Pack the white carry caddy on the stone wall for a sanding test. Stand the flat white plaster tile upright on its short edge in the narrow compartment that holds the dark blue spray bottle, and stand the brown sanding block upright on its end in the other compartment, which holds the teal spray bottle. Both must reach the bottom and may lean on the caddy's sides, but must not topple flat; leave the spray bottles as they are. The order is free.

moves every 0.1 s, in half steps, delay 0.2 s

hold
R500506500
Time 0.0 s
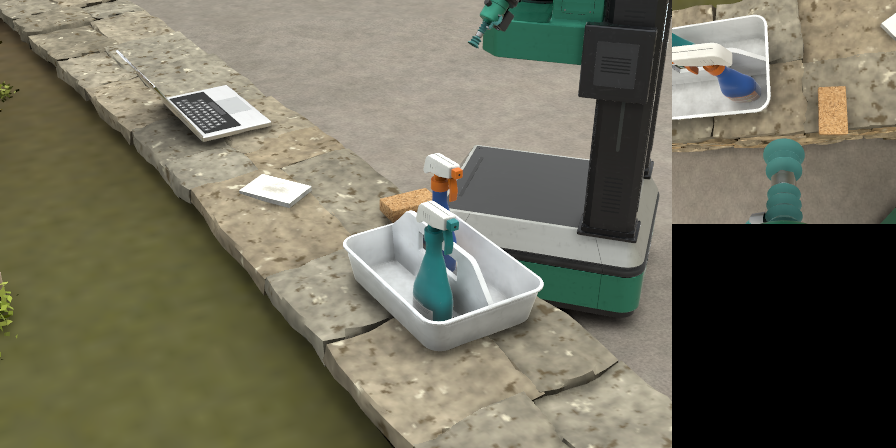C530 R560656688447576462442500582040e593624730

R500518500e500518500
R500532500e500532500
R500534500e500536500
R500524500
hold
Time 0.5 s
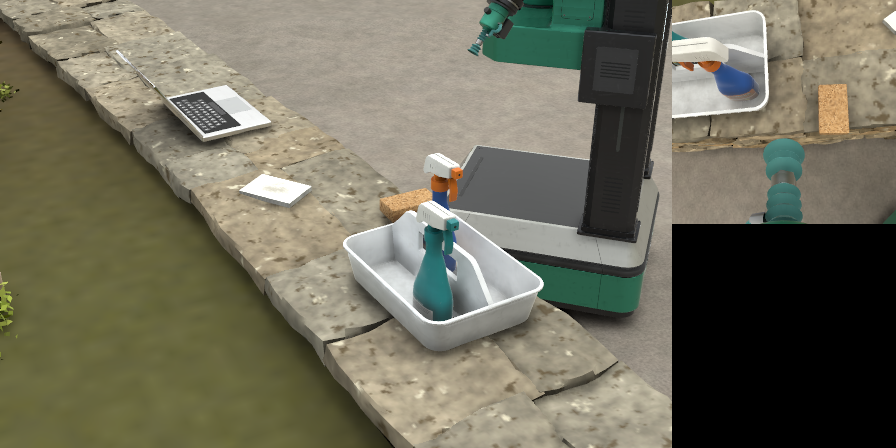C530 R560662688447576462442500582040e593629730

hold
hold
hold
hold
R471518512497502497500
R441536524492504491500
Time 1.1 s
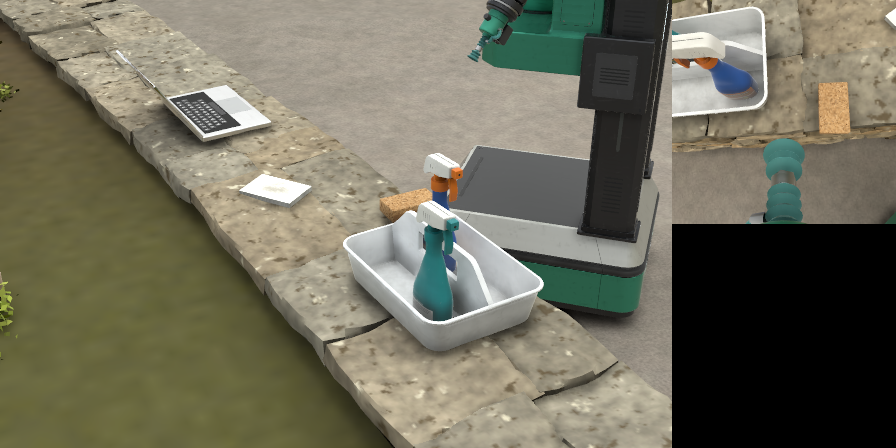C530 R560663688447576462442500582040e593630730

R419548533489504488500
R413552535489504488500
R410554536488506490500
R410556536488508490500
R413556535488508490500
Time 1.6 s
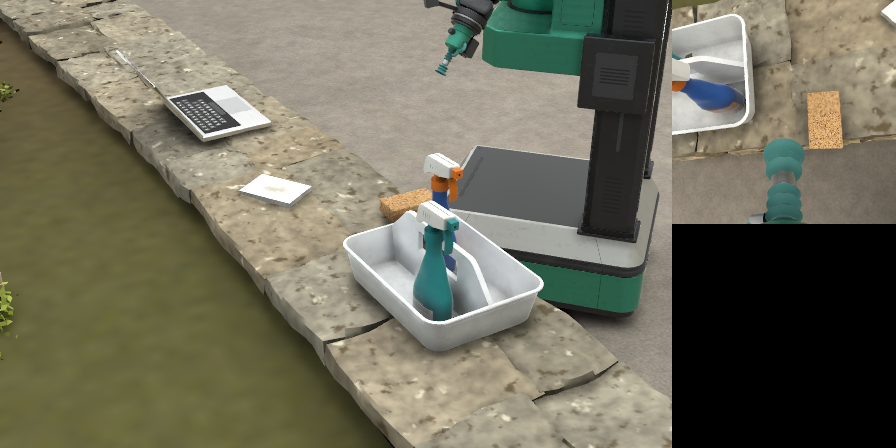C530 R541674695452576457446512583040e575640738

R411556534490510491500
R411556534492512491500
R411558534492512491500
R414558531495512490500
R412562530497514491500
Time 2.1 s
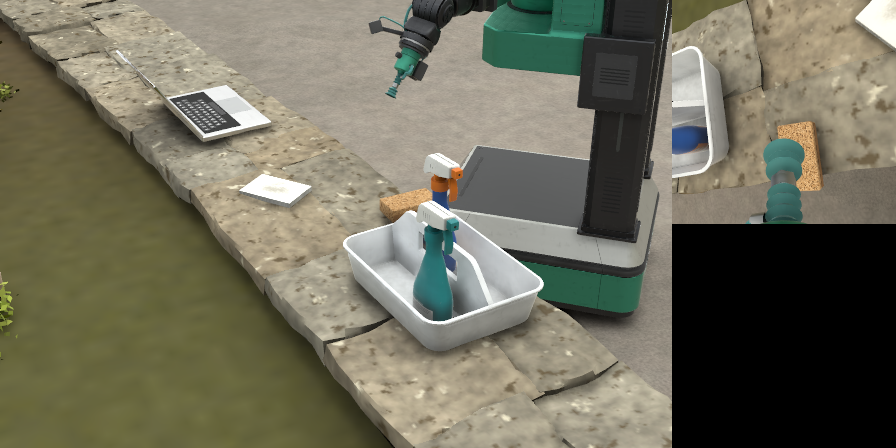C530 R518689704454577455455524586040e555651746

R410562528501514490500
R410562528503514490500
R411562526506516487500
R413564526508516486500
R412564524510516482500
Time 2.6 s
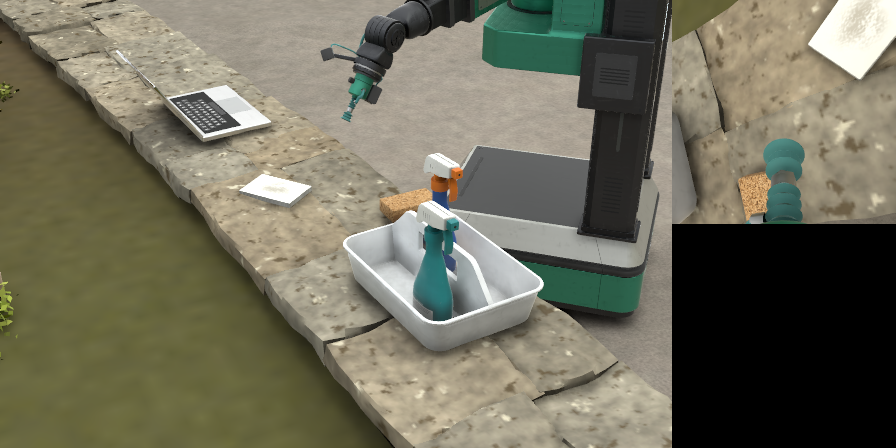C530 R495705711457581460469528591040e534663748

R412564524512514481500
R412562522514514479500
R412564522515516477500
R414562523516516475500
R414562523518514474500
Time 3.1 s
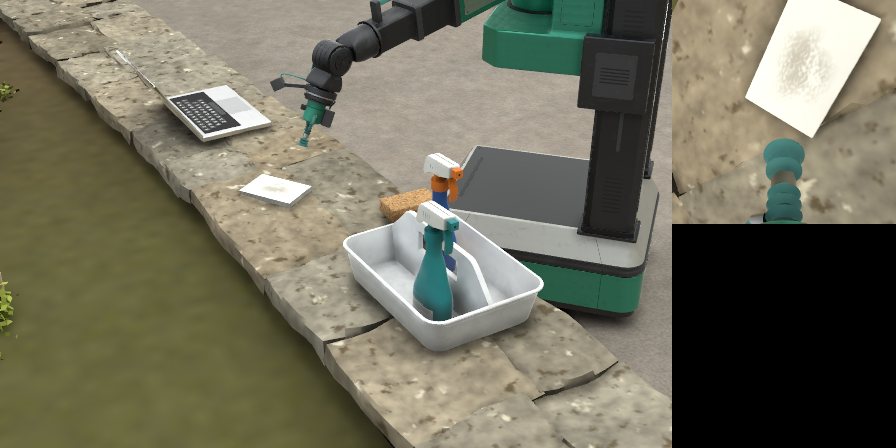C530 R472722718468591475486522597040e507674744

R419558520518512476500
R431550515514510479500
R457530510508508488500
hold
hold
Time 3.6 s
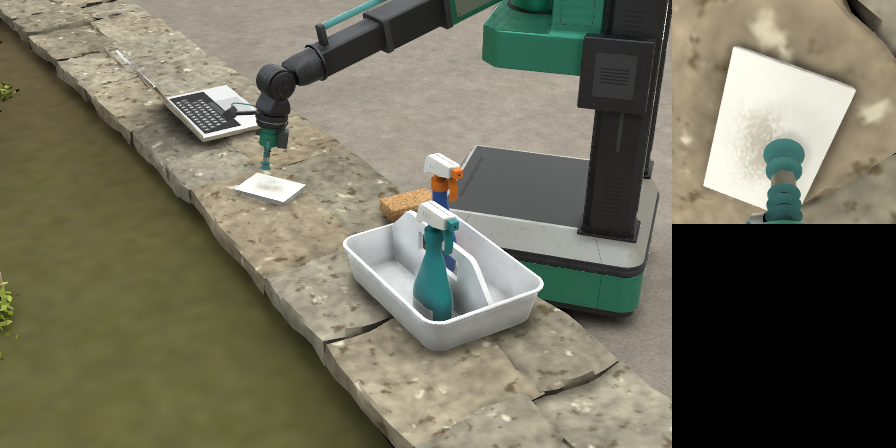C530 R453736722484598489500511599040e482683740

hold
R477500514
R454500530501500502500
R441500537
R446500534
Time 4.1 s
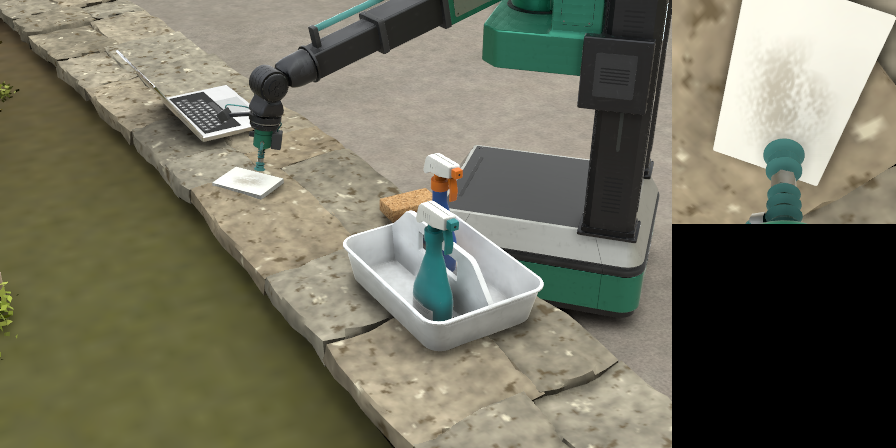C530 R447736726483598490500510599040e478683743

R466500523
hold
hold
hold
R490510505507500490460
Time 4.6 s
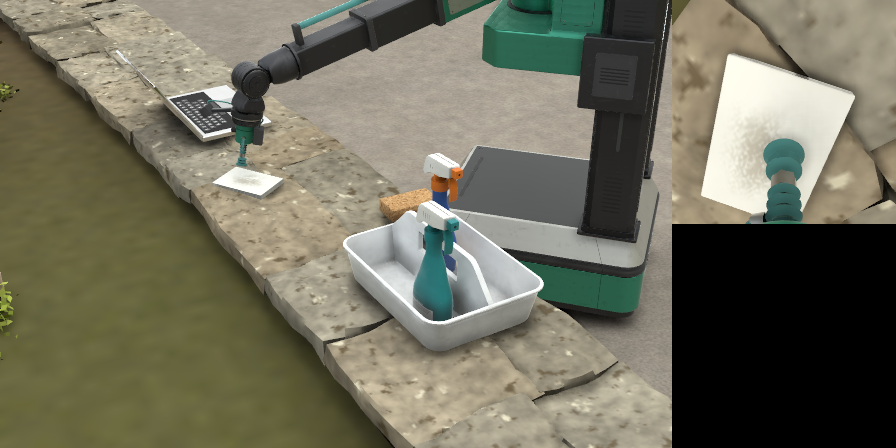C530 R442736730483598490500510599040e471683747

R482522511513500479500
R478532512514500475500
R485534510513500479500
R492528506508500488500
R497522503
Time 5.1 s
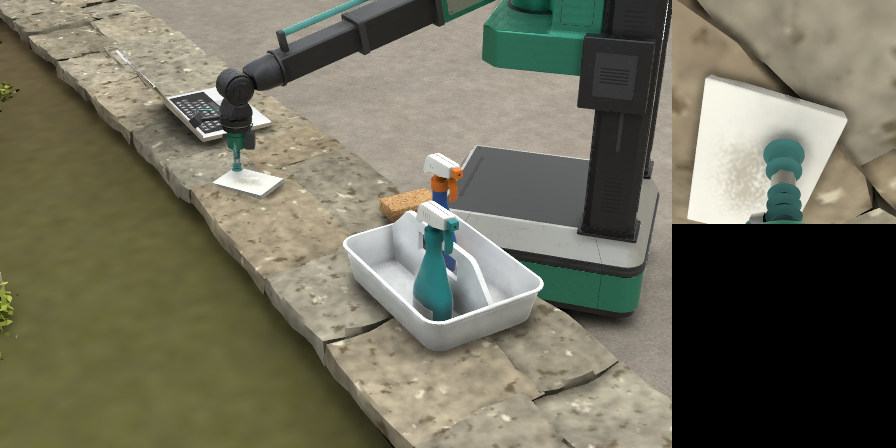C530 R438741732498600499500501600000e461688744

R500510500
R500510500
hold
hold
R503492497
R509472490499498504500
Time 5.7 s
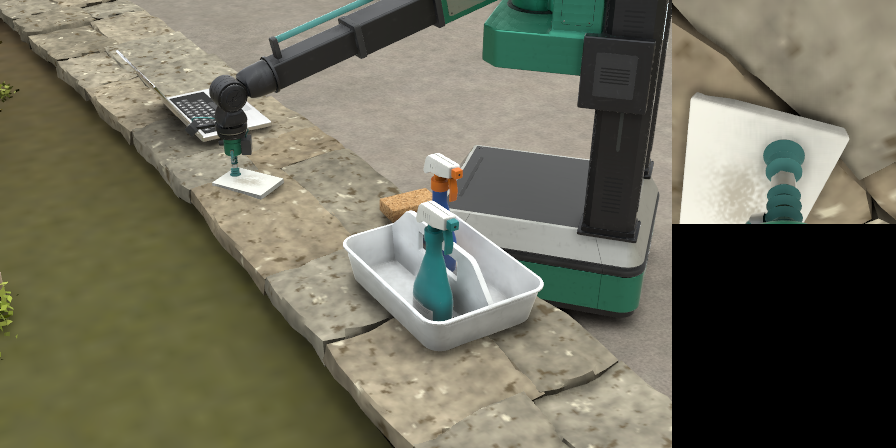C530 R437743732500600500500500600000e459690744

R526448470497496516500
R544432448496494526500
R558430432494492534500
R564434425493490538500
R564440423491490537500
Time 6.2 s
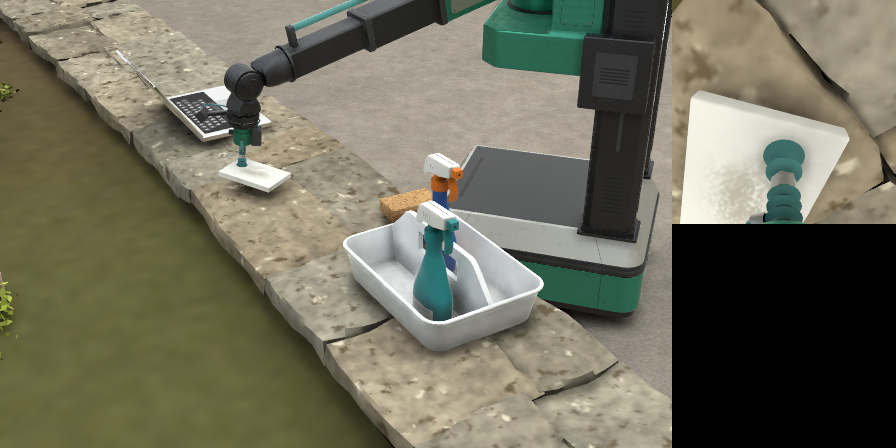C530 R445731723484599498496502600000e474679737

R565440421491490537500
R565444421491490537500
R565444421491488537500
R563446423491488537500
R562446424491488537500
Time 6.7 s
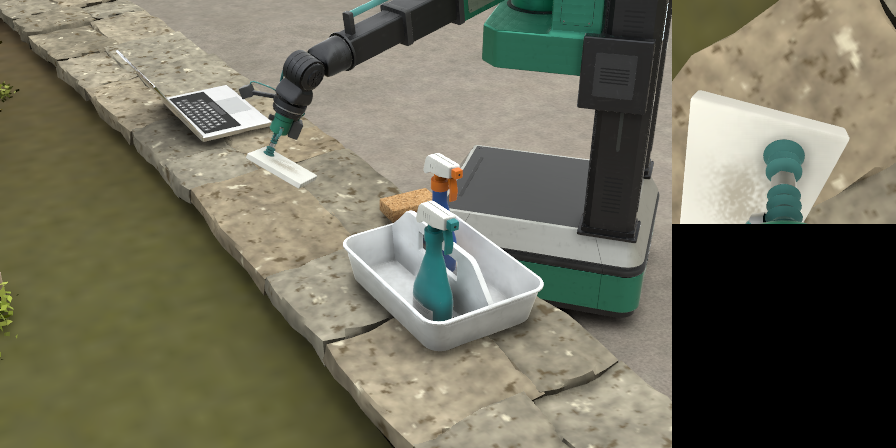C530 R462716702452587488485506599000e504670725

R567444422491486537500
R566444424491486537500
R566444424489484536500
R564446423489484536500
R567444422489482536500
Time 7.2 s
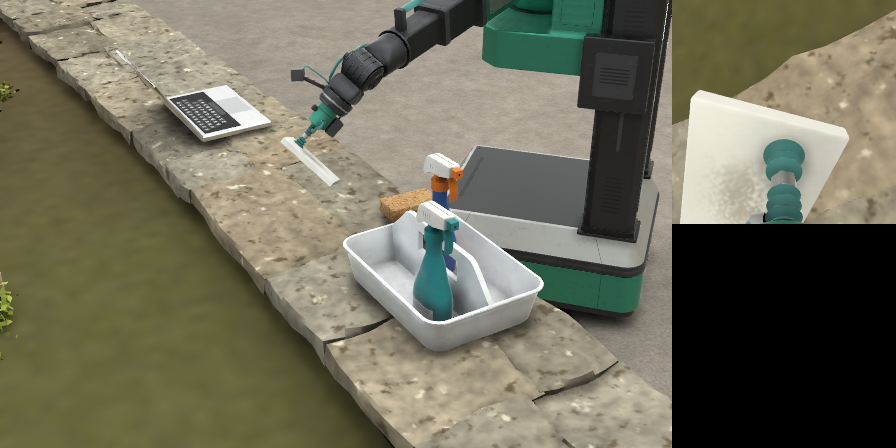C530 R479702683429566475472506596000e529667714

R564446425490482535500
R566446424488480532500
R566446424488480532500
R567446422490478533500
R567448422490478533500
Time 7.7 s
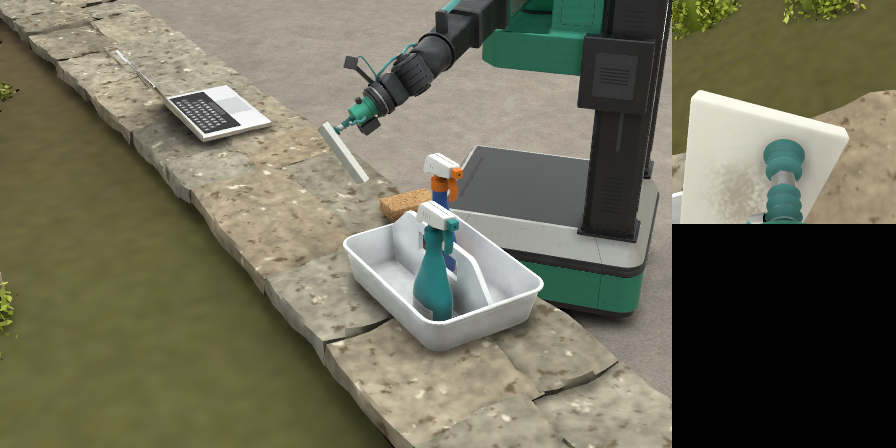C530 R496687662418539457455504589000e548666705

R569450422489478530500
R571448421489476530500
R571450423491476531500
R571454421491474529500
R576460420494472527500
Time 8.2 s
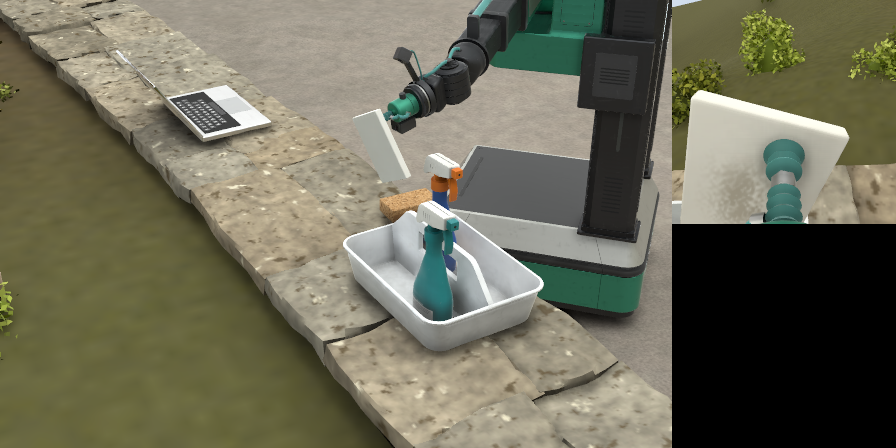C530 R514674642422512439438496578000e562666694

R577464423496472526500
R583472424499470525500
R586484429504468522500
R588502436509466517500
R587518446516466515500
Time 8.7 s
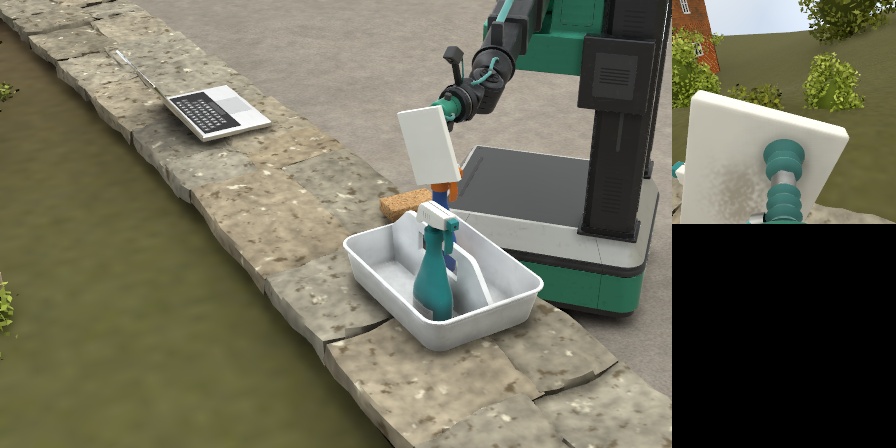C530 R538666620442495418421480557000e572666684

R578540461521468513500
R564560475526472512500
R541586489527480514500
R520602497527488516500
R499602504523496515500
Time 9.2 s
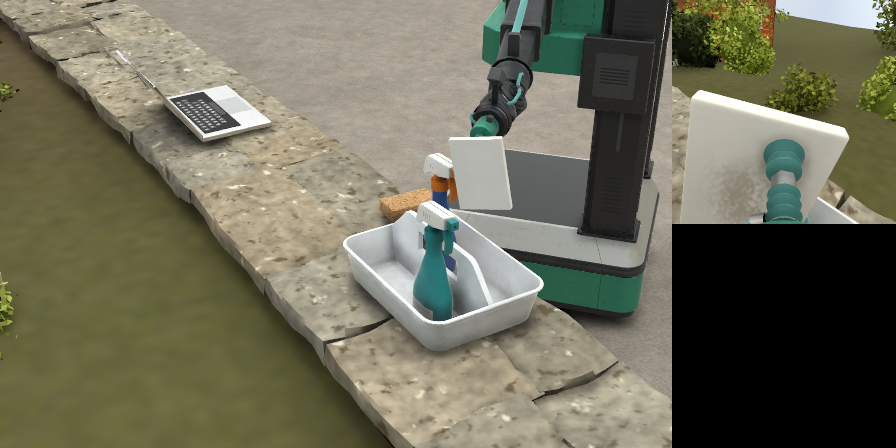C530 R553679613462506408414462533000e578672681

R486586506517502513500
R486554506
R493522504503502503500
hold
hold
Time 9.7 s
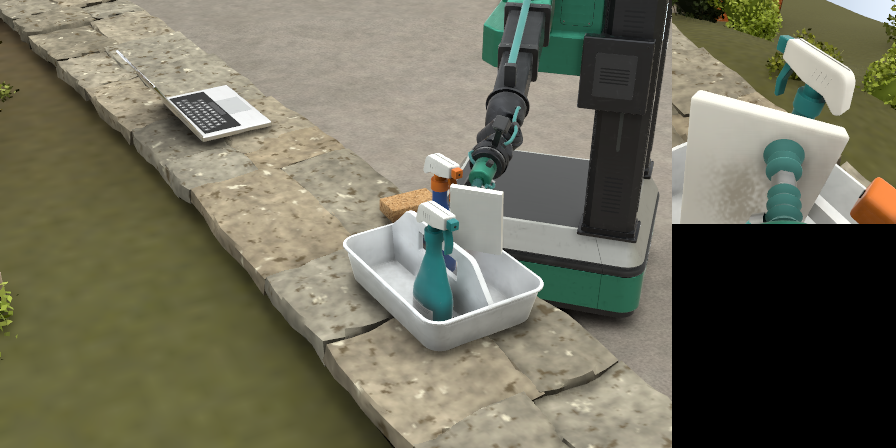C530 R552697614462514409417451527000e577685681

R499530498
R497564495
R496584493
R497578495
R497564497
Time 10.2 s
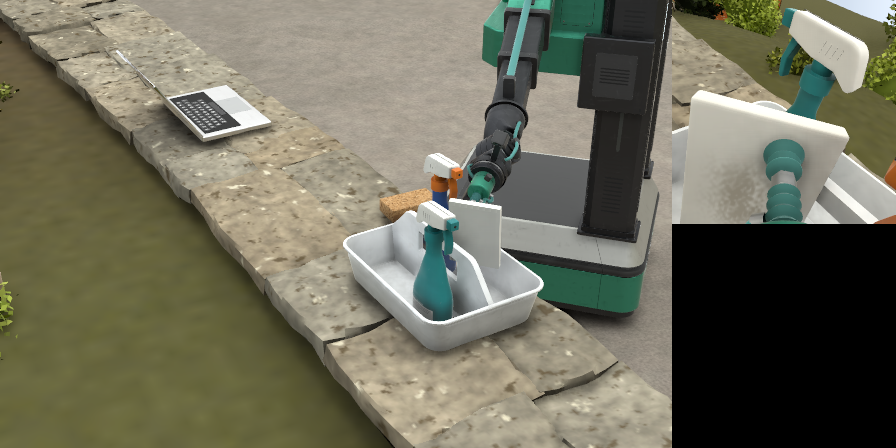C530 R551708613462514409418450527000e577694680

R499542498
R498522499
R500514500500500500530
hold
R500506500
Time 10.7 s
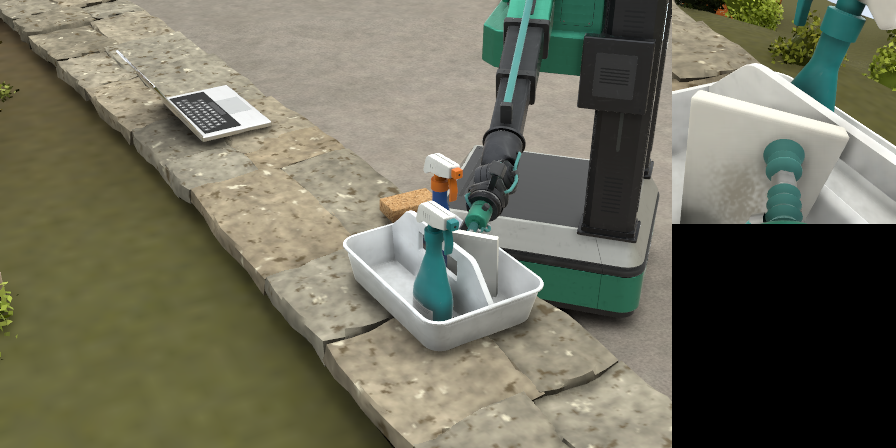C530 R551718612462513409418450527000e576703679

hold
hold
hold
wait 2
R506488516
R513476535497502497500
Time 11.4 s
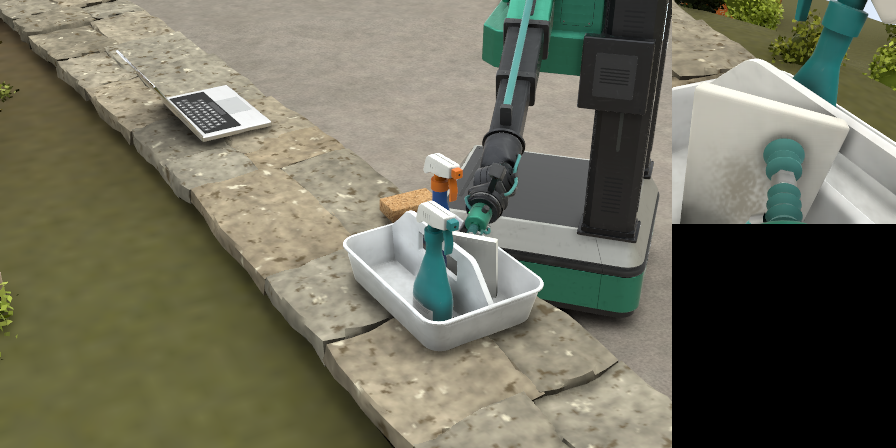C530 R551719612462514409418450527040e576704679

R519462564492506493500
R519456585486510490500
R512456600484514483500
R502464601483520478500
R487480592486524475500
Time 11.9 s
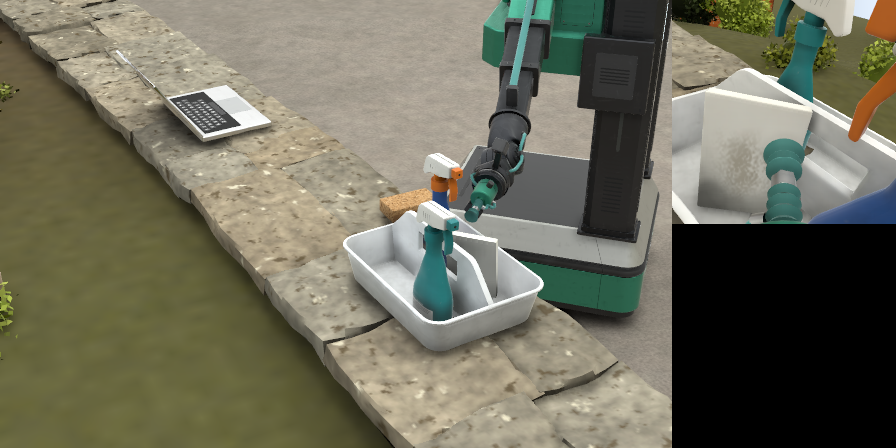C530 R555710629457509410416459536040e582697695

R474494580489526474500
R466508567496528472500
R464514558498528470500
R465522548503524470500
R466526546503524468500
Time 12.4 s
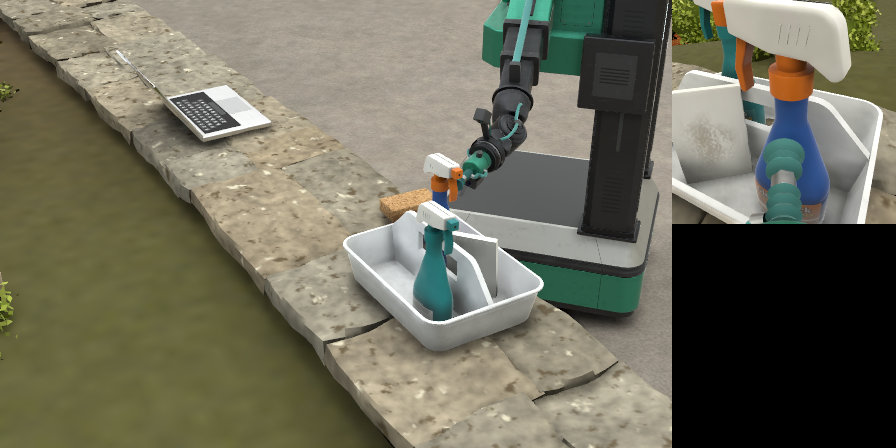C530 R549709649440515421420483558040e584693710

R471528541504522466500
R474530538504520464500
R479528536504518464500
R483526537503518463500
R487522536502518465500
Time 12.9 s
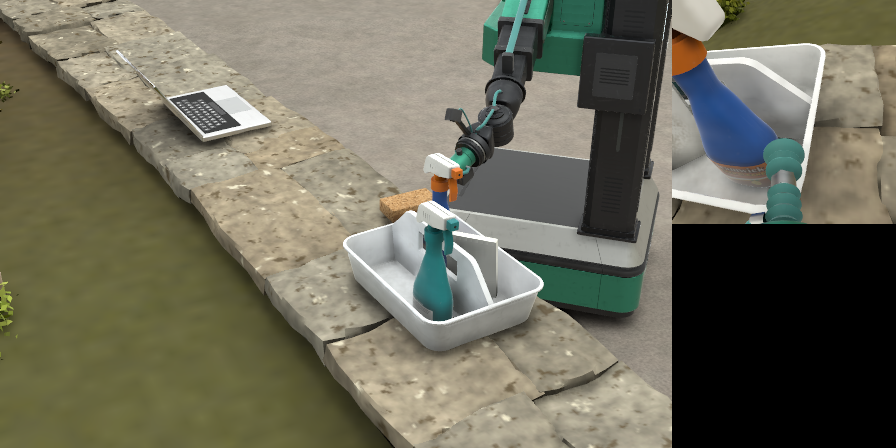C530 R541717661435540435431506573040e580690714

R491520537503518463500
R495518538501518463500
R497516539501518463500
R497514537500518465500
R500512535502520465500
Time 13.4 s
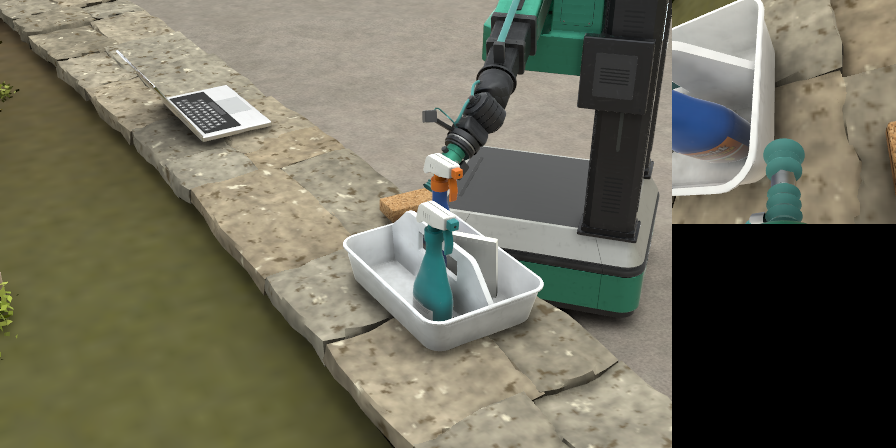C530 R539722670442561446449524582040e576685718

R500512535502520465500
R500512535502520465500
R498514535504522466500
R499514533506524466500
R499514531507524469500
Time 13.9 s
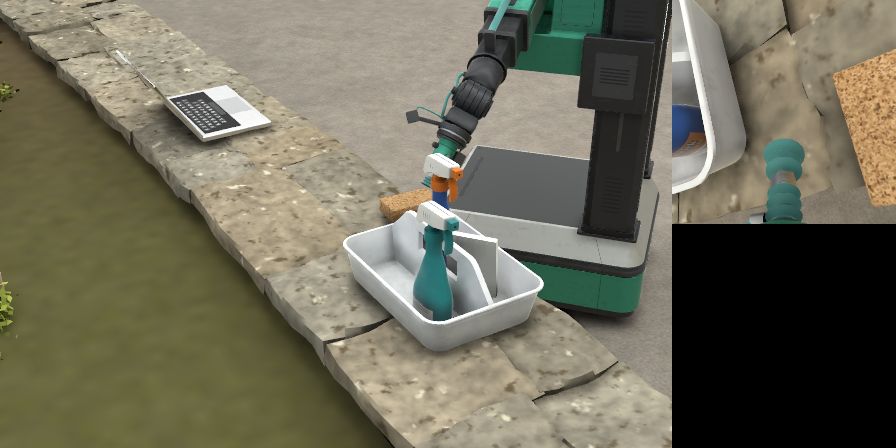C530 R539725679453576456471534589040e571681722

R499514531507524469500
R499514531509524469500
R500514529509524471500
R500514527510524472500
R502512528511526470500
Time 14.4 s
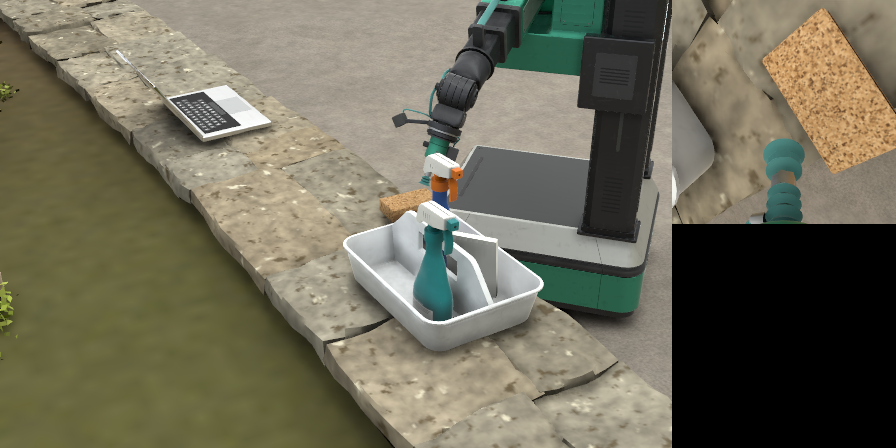C530 R539729687470591471504531595040e565679723

R502512528513526470500
R504512528513526470500
R503510526512522472500
R503508520509518478500
R501504511506512487500
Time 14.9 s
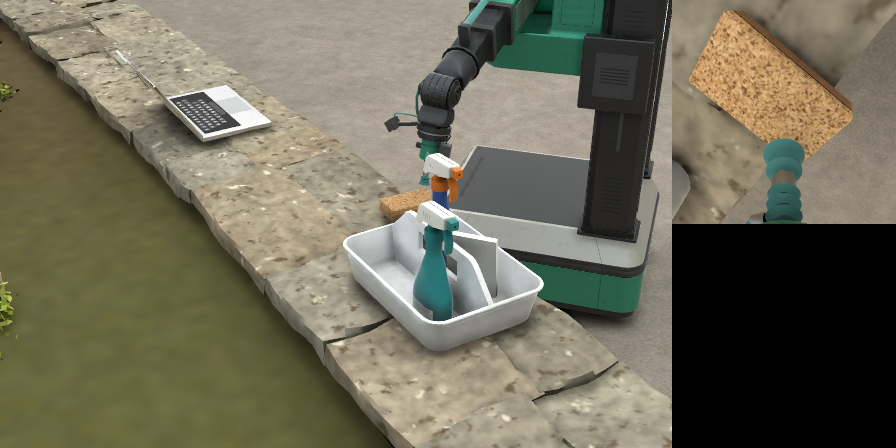C530 R539732694489598486531517594040e557678722

hold
R499500502
hold
R500500500
hold
R501506498505500497460
R499516498513500491500
